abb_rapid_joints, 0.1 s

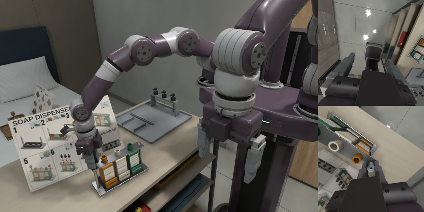R joints 18 61 19 53 0 46 -149, 556 -355 143, 0 0 -100, 76 66 0, 22. L joints -9 23 5 97 0 55 9, 467 123 383, 0 0 -100, 0 -100 0, 94. Torso joints 840. Base. Camera 795 290 692, -60 -66 -45, -73 69 -4
T_ROB_R: MoveAbsJ [18.5,61.4,19.2,53.4,0.0,45.7,-149.5], vmax, fine, tool0;
T_ROB_R: g_MoveTo 22.4;
T_ROB_L: MoveAbsJ [-9.2,23.1,4.9,96.6,0.0,55.3,9.2], vmax, fine, tool0;
T_ROB_L: g_MoveTo 94.0;
Set_torso [840.4];
Set_base [0.0,0.0,0.0];

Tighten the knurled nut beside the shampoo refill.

T_ROB_R: MoveAbsJ [18.4,61.6,19.0,53.2,0.0,46.1,-127.4], vmax, fine, tool0;
T_ROB_R: g_MoveTo 0.3;
Set_base [0.0,-0.1,0.0];
